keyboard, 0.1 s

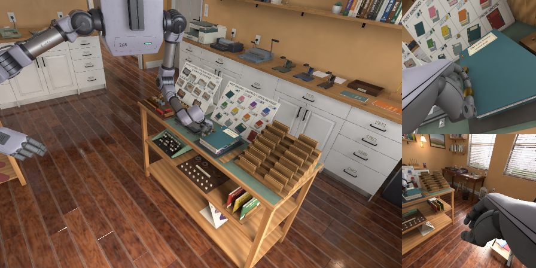R -528 559 649, 33 85 41, 90 -15 -41, 14, tips 15 32 125, 22 62 125, 5 61 126, -11 40 66, -27 37 60. L 100 816 1184, 0 100 0, -63 0 -78, 7, tips 15 -30 108, 22 -61 109, 5 -44 72, -11 -40 64, -27 -37 57. Base. Camera 867, 5 56 82, 100 -8 0

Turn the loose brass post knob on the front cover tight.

R> x1 L> d1 e13 x7 thumb 0 -2 0 index -1 1 0 middle 0 0 -1 ring 0 0 -1
